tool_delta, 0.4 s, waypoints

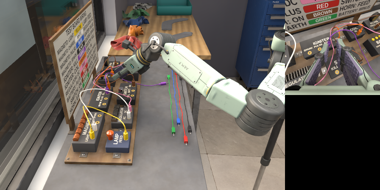R -101 454 895, -65 65 40, 47 -7 88, 18. Base. Camera 594, -1 52 85, 100 2 0

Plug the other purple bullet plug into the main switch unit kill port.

R534571425507455474500
